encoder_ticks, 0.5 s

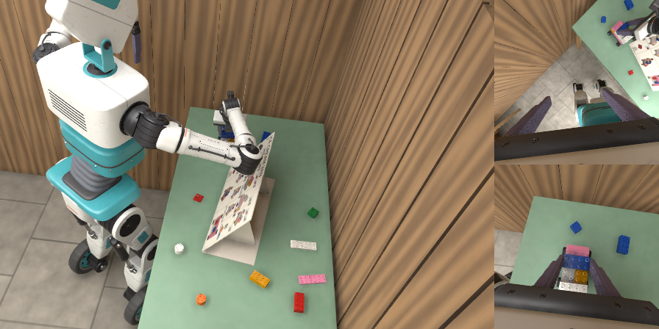R joints 61 50 -78 103 -118 61 21, 522 -183 833, 33 23 -91, 56 -83 -1, 63. L joints 112 35 -60 118 -51 115 -82, 272 137 1195, 0 0 -100, 0 -100 0, 128. Torso joints 385. Base. Camera -621 -1004 2182, 58 36 -74, 62 -78 11
2739,2617,1162,3221,701,2744,2284,63,3317,2443,1363,3396,1469,3355,1112,128,385,0,0,2048

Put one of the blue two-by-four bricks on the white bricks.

2722,2609,1155,3201,689,2725,2279,53,3316,2441,1361,3392,1467,3356,1109,128,385,0,0,2048
